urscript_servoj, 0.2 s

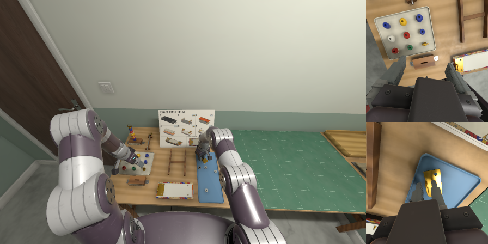R joints -9 80 -2 68 0 34 -25, 553 -114 24, -1 0 -100, 56 -83 0, 22. L joints 23 18 36 105 43 16 -87, 416 296 190, 23 -10 -97, -38 -92 1, 94. Torso joints 806. Base. Camera 26 4 887, 72 2 -69, 3 -100 0
servoj([-0.1521, 1.3980, -0.0362, 1.1938, -0.0057, 0.5895, -0.4367]) # right
rq_move(196) # right
servoj([0.4023, 0.3142, 0.6241, 1.8270, 0.7491, 0.2718, -1.5106]) # left
rq_move(0) # left
set_torso([0.806])
set_base([0.000, 0.000, 0.0000])

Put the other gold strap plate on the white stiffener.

servoj([-0.1522, 1.4029, -0.0348, 1.1909, -0.0056, 0.5847, -0.4372]) # right
set_base([0.000, 0.000, 0.0004])
